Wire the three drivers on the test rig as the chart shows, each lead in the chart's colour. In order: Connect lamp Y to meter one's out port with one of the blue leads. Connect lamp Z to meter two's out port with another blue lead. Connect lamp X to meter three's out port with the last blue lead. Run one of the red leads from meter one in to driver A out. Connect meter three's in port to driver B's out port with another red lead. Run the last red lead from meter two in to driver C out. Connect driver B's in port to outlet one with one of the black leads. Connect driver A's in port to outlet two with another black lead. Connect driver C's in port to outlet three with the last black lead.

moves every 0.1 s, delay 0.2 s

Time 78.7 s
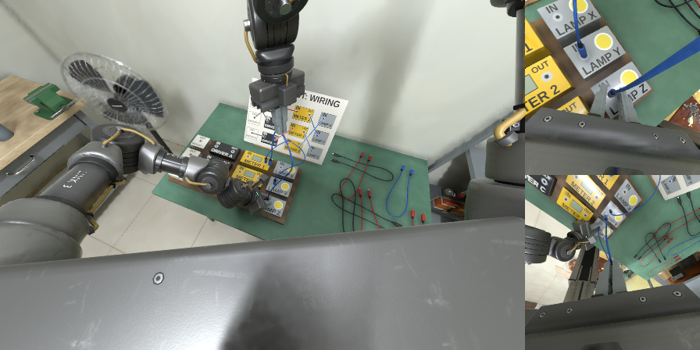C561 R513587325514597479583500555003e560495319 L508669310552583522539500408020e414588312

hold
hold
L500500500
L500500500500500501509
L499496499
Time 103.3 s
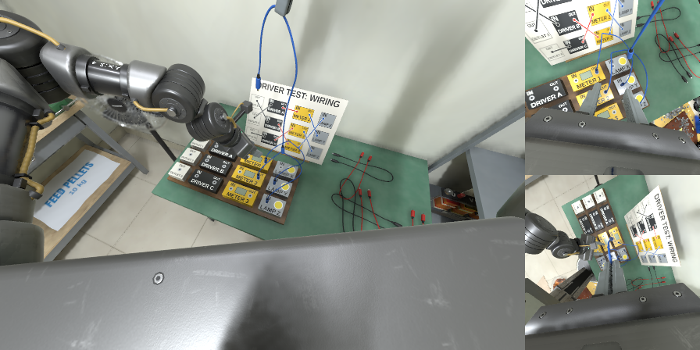C561 R510534348478597513552500585003e577476300 L496619336545584530555500417041e407539318

hold
hold
hold
hold
hold
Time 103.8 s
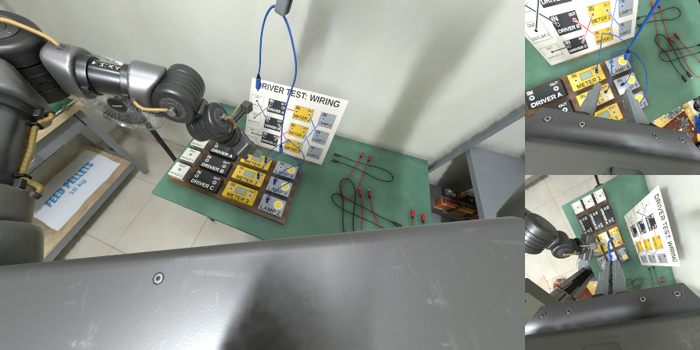C561 R510534348478597513552500585003e577476300 L496619336545584530555500417041e407539318

hold
hold
hold
hold
hold
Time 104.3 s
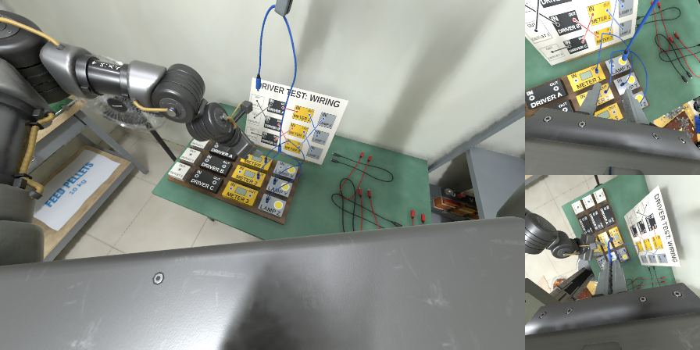C561 R510534348478597513552500585003e577476300 L496619336545584530555500417041e407539318

hold
hold
hold
hold
hold
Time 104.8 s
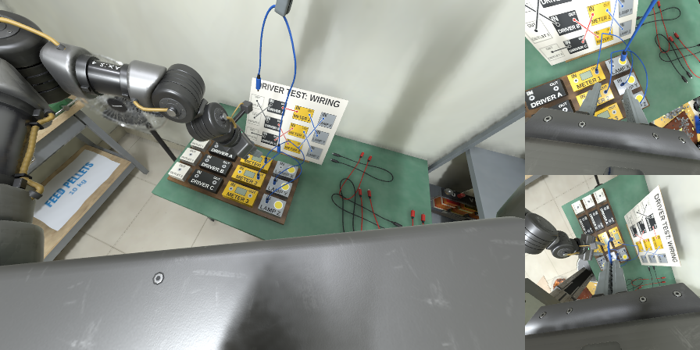C561 R510534348478597513552500585003e577476300 L496619336545584530555500417041e407539318

hold
hold
hold
hold
hold
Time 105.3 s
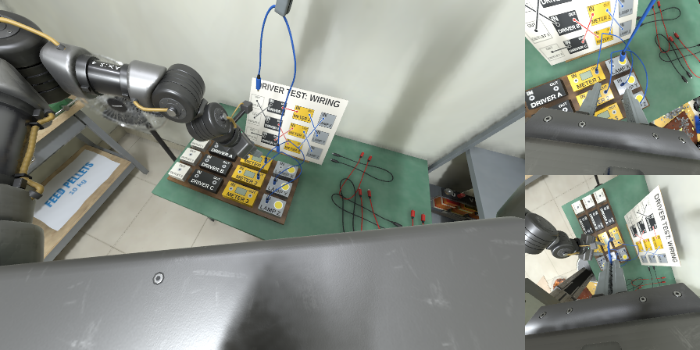C561 R510534348478597513552500585003e577476300 L496619336545584530555500417041e407539318

hold
hold
hold
L504504500
L508509501e508504503
L515517503
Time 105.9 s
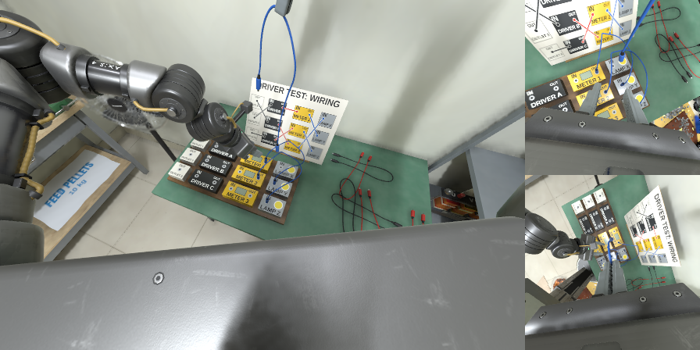C561 R510534348478597513552500585003e577476300 L496619336545584530555500417041e407539318

L519521505
L518520503
L513514502
L506506501
hold
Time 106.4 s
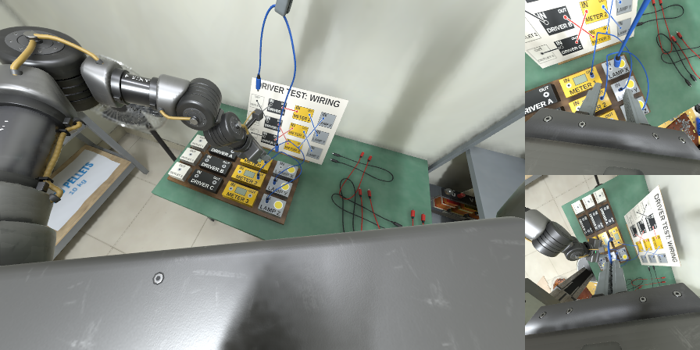C561 R510534348478597513552500585003e576476300 L504628338545584530555500417041e414545321

hold
hold
hold
L501500499
hold
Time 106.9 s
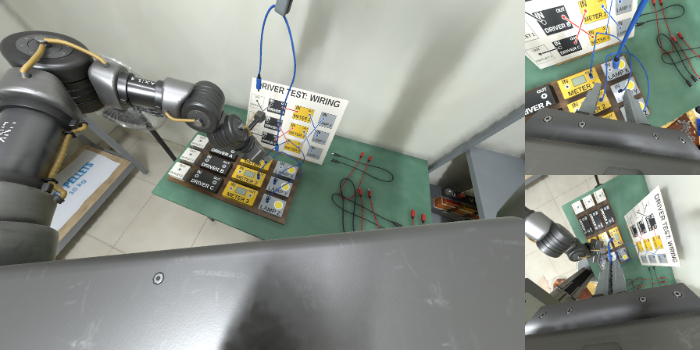C561 R510534348478597513552500585003e577476300 L505629338545584530555500417041e415547321

L502501500
hold
hold
hold
L503499501
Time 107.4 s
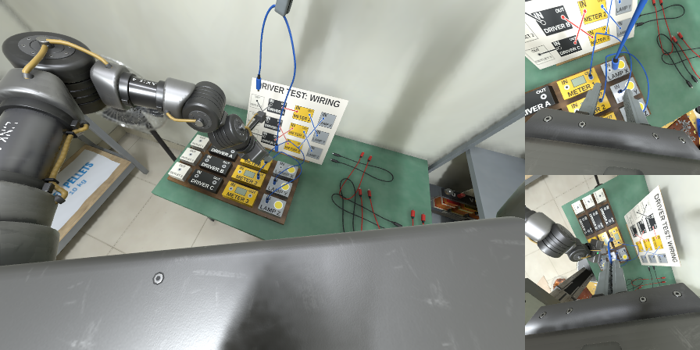C561 R510534348478597513552500585003e577476300 L505629338545584530555500417041e416547321

L505500504501500500497
L509500507
L512501509500500500495
L513501509
L513501509500500500496
L513501508
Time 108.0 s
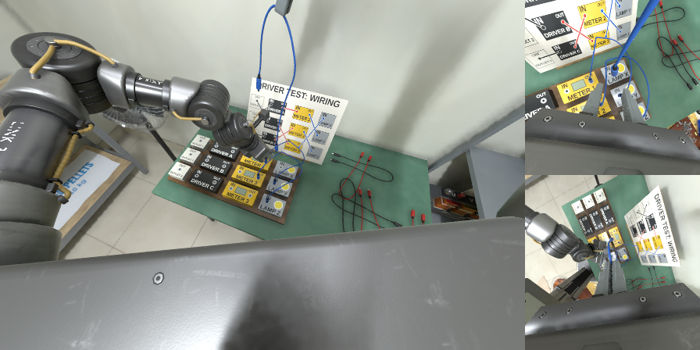C561 R510534348478597513552500585003e577476300 L508629341546584530555500417034e419548322

L513501507e514498502
L510501506e512497502
L508500504e509499502
Le503502501
L502499500
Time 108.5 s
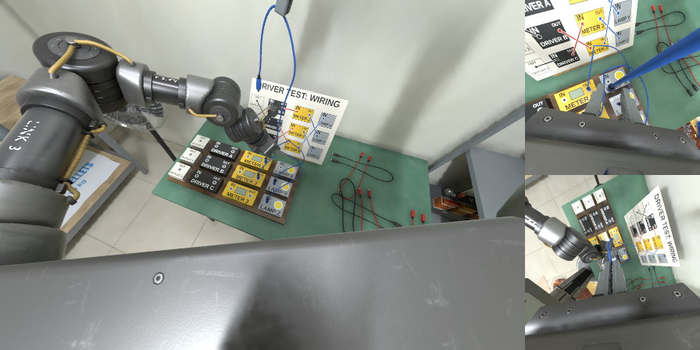C561 R510535348478597513552500585003e577476300 L514630345545584530555500417030e425548323

hold
L500500499500500500470
hold
hold
hold
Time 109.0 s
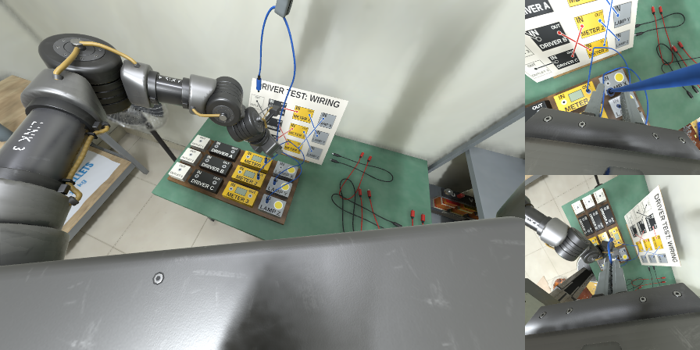C561 R510535348478597513552500585003e577476300 L515630346546584530555500417030e426549323

hold
hold
hold
hold
hold
R504506500499501499500 L502504501500501500500
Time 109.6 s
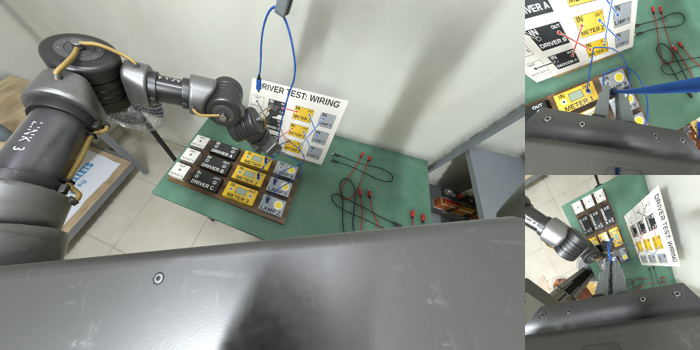C561 R510535348478597513552500585003e577476300 L515630346545584530555500417012e426549323

R507515501498503498500 L504510502500503501500
R512529504496506497500 L508521505500505501500
R517540506494509496500 L511529508499507502500
R521548507493510495500 L513535509499508502500
R522550508493511494500e504520518 L514535510499508501500e518522499
R522551507494511494500e504521518 L512534508500507500500e517522499
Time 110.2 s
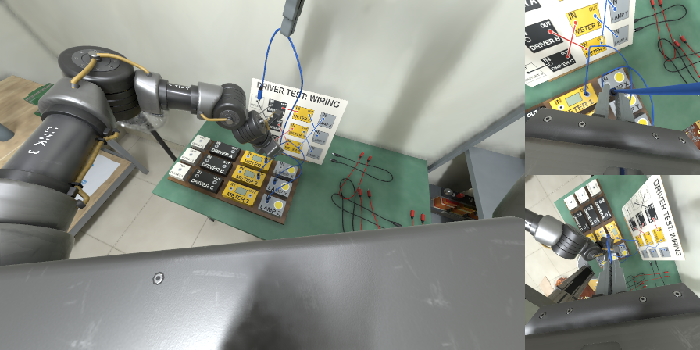C561 R514545350483598510559502581003e578480305 L518638348546585527550500413012e429554324

R520550505495511495500 L510531506501506500500
R520549504497511495500 L506526503501504500500
R520549504498511495500 L503521501501503500500
R520548505498511496500 L501518499500501500500
R519545505498510496500 L501517499
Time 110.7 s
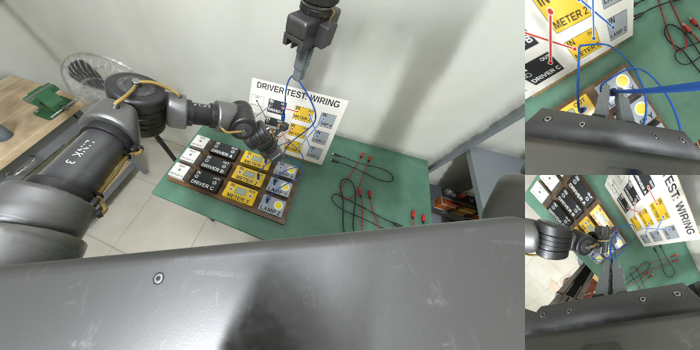C561 R525571353493600502573504568003e581492314 L523654352548585521539500408012e437565322

R515535504499508497500 L501513500
R509522502500505498500 L500507500
R504510500 L499503499
hold
R500499498
